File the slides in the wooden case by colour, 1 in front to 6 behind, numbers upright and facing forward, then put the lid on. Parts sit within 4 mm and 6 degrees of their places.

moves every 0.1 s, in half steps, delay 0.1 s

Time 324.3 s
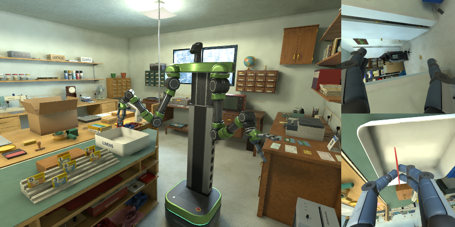C513 R396600632489595469582491444000t500492645i512507646m488508646e473611653 L635600473530531410490595529126t500575645i512426647m488426647e598617585

R547504624497500501500
R547504624497500501500
R547506624497500501500
R547506624
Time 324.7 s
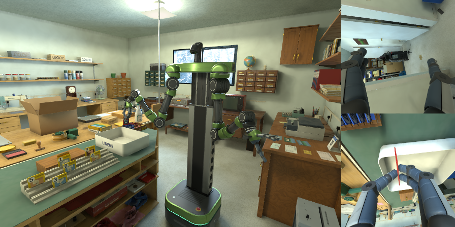C513 R404601654488594468582491444000t500492645i512507646m488508646e480613661 L635600473530531410490595529126t500575645i512426647m488426647e598617584

R547506624497500501500
R547504624
R547506624497500503500
R547508624
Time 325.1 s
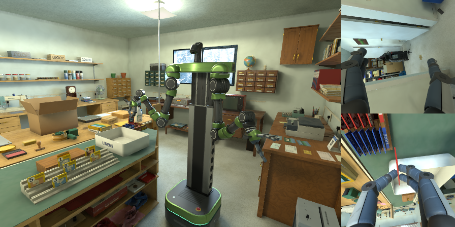C513 R411602675488593466582491444000t500492645i512507646m488508646e486614668 L635600473530531410490595529126t500575645i512426647m488426647e598617584

R546514619
R538540599499500502500
R527564575
R514570541
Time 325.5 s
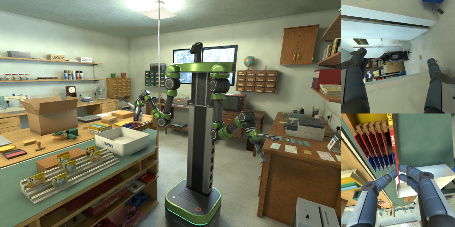C513 R418606694486593465583491445000t500492645i512507646m488508646e491615671 L635600473530531410490595529126t500575645i512426647m488426647e598617584

R505556516
R500534500
R499518497
R499508497
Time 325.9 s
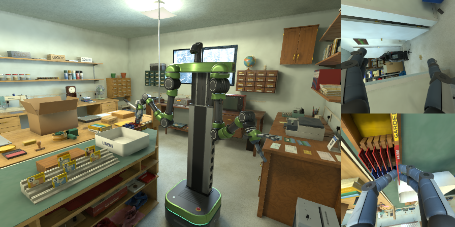C513 R419615697486593465583491445000t500492645i512507646m488508646e496616668 L635600473530531410490595529126t500575645i512426647m488426647e598617584

hold
hold
hold
R498506499
R495516496500498500500
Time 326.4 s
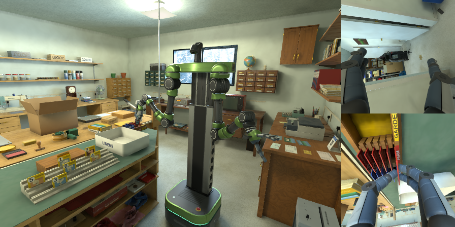C513 R419616697486593465583492444000t500492645i512507646m488508646e496616667 L635600473530531410490595529126t500575645i512426647m488426647e598617584

R497522497
R500522500
R503516503
R504512508
